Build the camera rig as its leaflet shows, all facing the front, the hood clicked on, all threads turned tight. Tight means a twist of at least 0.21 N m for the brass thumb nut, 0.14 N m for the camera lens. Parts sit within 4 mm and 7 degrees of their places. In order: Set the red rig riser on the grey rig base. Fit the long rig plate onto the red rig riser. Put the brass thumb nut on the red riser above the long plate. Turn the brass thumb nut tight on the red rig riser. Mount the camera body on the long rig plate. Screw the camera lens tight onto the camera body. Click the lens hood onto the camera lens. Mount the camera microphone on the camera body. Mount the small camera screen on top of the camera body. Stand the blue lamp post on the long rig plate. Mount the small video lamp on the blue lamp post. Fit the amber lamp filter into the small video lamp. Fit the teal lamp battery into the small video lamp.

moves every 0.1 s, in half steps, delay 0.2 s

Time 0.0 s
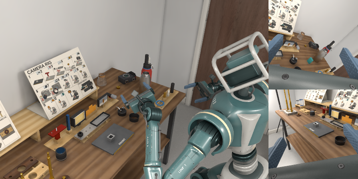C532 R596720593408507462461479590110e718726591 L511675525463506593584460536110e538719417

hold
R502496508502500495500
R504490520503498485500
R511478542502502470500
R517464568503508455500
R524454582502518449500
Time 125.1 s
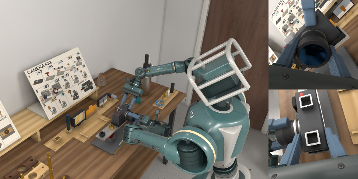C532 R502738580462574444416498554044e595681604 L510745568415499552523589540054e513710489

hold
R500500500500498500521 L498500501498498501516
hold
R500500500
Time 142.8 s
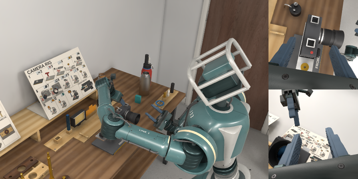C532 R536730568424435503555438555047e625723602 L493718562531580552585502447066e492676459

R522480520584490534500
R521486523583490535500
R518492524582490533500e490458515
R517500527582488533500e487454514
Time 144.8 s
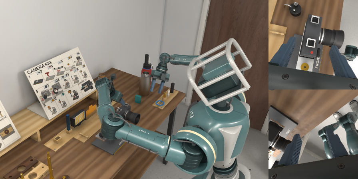C532 R548733618474590464588537531047e630679611 L493718562531580552585502447066e492676459

R488496591579468528500
R488492586577468524500
R489490576571470521500
R493492558556476515500
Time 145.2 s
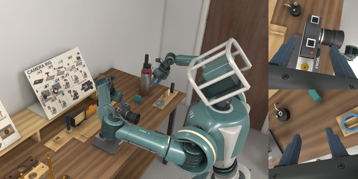C532 R545732637458590511568524569047e639678610 L493718562531580552585502447066e492676459

R496492539537482509500
R497496520521490505500
hold
hold
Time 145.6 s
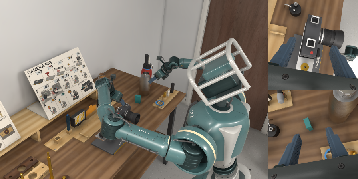C532 R544731648446577534554501584047e645681609 L493718562531580552585502447066e492676459

hold
hold
hold
R503500501 L500502500
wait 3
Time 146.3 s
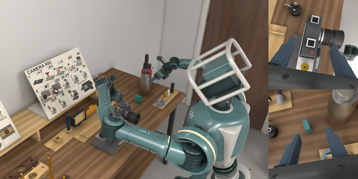C532 R544731649446577535554500584047e646681609 L493718562531580552585502447066e492676459

B501498504
B505493517
B511486536
B515480551
B518476560
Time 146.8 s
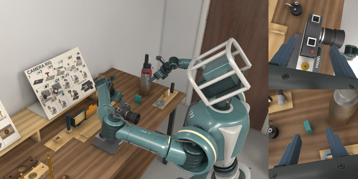C532 R541730649445576534552500585047e643681611 L491718561530580553586502449066e492676459

B518476561
B516478555
R500500500 B513483544
B508490527
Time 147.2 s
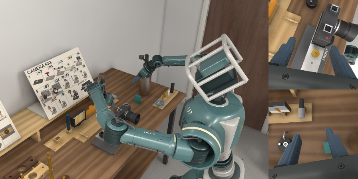C532 R512731647440577524537500593047e619681627 L478718552521580557593502464066e496676451

hold
hold
hold
hold
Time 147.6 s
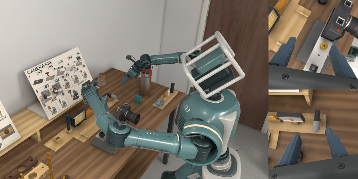C532 R497731644439577519529500596047e605681634 L471718547516580558596502472066e498676448

hold
hold
R492512502502504499500
R481530508503508496500
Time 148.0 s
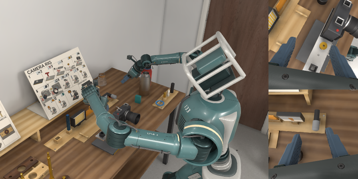C532 R498731644438577519529500596047e606681633 L471718547516580558596502472066e498676448

R466556512503516494500
R453576514502522495500
R445586516497526495500
R450584516495526496500
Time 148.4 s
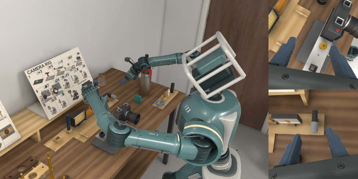C532 R494737646442578524535497594047e599681633 L471718547516580558596502472066e498676448

R463564511495520498500
R476540506496512500500
R489518504497506499500e478502494
hold
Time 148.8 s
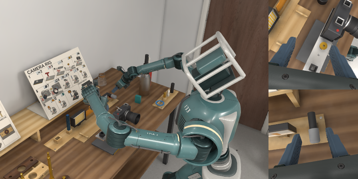C532 R483754649449580531550499586047e582686629 L471718547516580558596502472066e498676448

hold
hold
R496506505500502500500
R487514509
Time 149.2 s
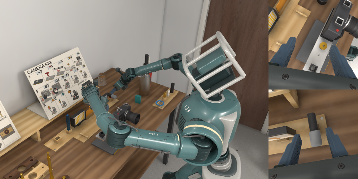C532 R482756650450581531553500585047e579686628 L471718547516580558596502472066e498676448

R475528513499500503500
R468538517499500503500
R471544518
R474540514
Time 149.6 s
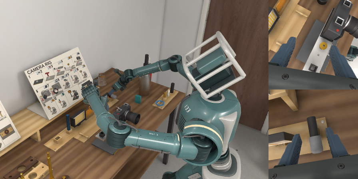C532 R478760652449580531553500585047e576688627 L471718547516580558596502472066e498676448

R482528510
R489514506
hold
R500502500
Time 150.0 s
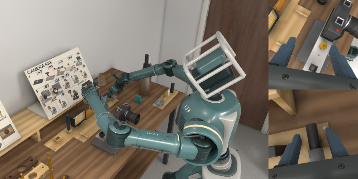C532 R474767655449580531553501585047e569694622 L471718547516580558596502472066e498676448

R500502500500500500460
R501500502500500500460
R500500500500500500460
R500500500500500500463
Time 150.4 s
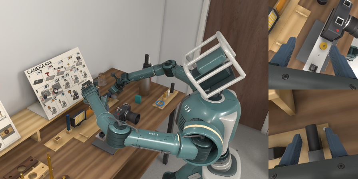C532 R473768655449580532553500585041e568695622 L471718547516580558596502472066e498676448

hold
hold
hold
hold
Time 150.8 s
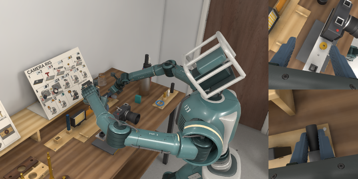C532 R473768655449580532553501585019e568695622 L471718547516580558596502472066e498676448

R500494500
R500488500
R500474500
R501462497
R508446489500498500500
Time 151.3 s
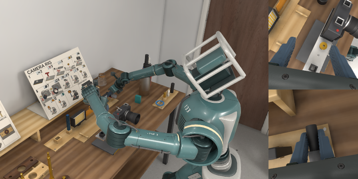C532 R473766655449580532553500585019e568694622 L471718547516580558596502472066e498676448

R518438474499496503500
R529430452500494504500
R536430433501492506500e562456526
R538432415502494508500
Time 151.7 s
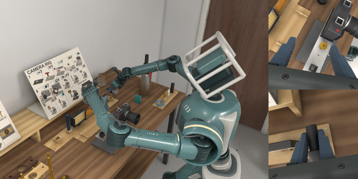C532 R476755651448580531552501585019e574688626 L471718547516580558596502472066e498676448

R539436404504498507500
R535440397506500506500
R534442395506502506500
R534442395505504504500
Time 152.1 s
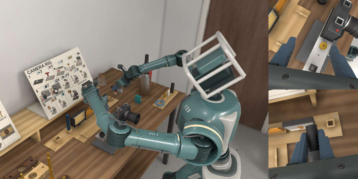C532 R484740632443576531549502587019e585681630 L471718547516580558596502472066e498676448

R534442395503504501500e484470491
R532442396502504499500
R534446395503504496500
R535454392500504496500
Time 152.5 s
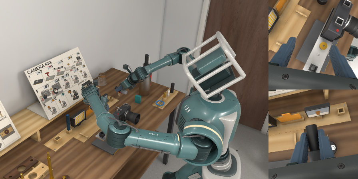C532 R491728610441573534551500586019e586677630 L471718547516580558596502472066e498676448

R535470392496504493500e445466471
R534490395491502491500e446470468
R530506404490500490500
R522514431491500491500
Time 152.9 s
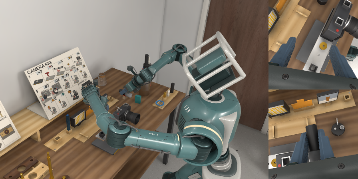C532 R498719587445576535553500585019e577670625 L471718547516580558596502472066e498676448

R514512458493498495500
R507508480
hold
hold
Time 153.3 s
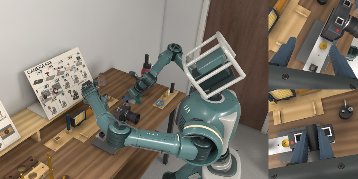C532 R502722574448580530553502585019e569668621 L471718547516580558596502472066e498676448

hold
R499502510
R496504522
R491508539498500501500
R489510547496500502500
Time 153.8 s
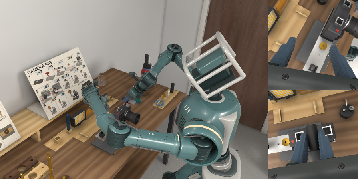C532 R502722574448580530552502585019e569668621 L471718547516580558596502472066e498676448

R490510540
R493510524498500501500
R497512511
R499514503
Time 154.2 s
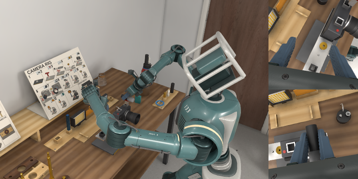C532 R500724582448580528553504585019e575671625 L471718547516580558596502472066e498676448

R499518498
R499520498
R500516500
R500510500
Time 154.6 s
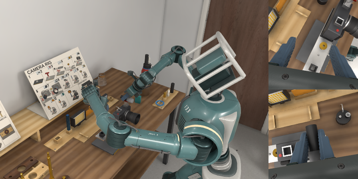C532 R499726584448580528552505585019e576673625 L471718547516580558596502472066e498676448

hold
hold
R499502498500500500516 L500484500
R501502497e499492498 L498464501
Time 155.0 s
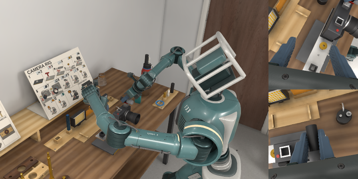C532 R499729584447580528553505585019e575674625 L471718547516580558596502472066e498676448

R504496498 L496430502
R508486498 L499402503500502500500
R516474496 L499382503
R519462494500500500540 L501376502
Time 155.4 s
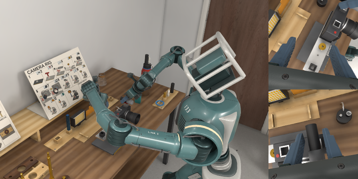C532 R500729584448580528552504585035e575673625 L471710547516580558596502472066e499673449

R511454503499500503540 L500374500
R495458516500500504540 L502384499
R467474540499500507540 L502414499500498500500
R445494562499498507540 L502448499
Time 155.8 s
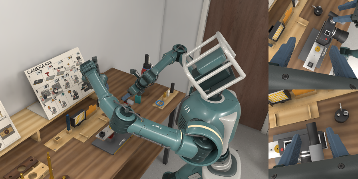C532 R503722583447580528552505585053e578670626 L471684547516580558596502471066e502661455

R435518576501498506539e511516508 L500476500
R431536583506500506500e500518504
R434548584507502505500e488522500
R436554583507500505500e488524500
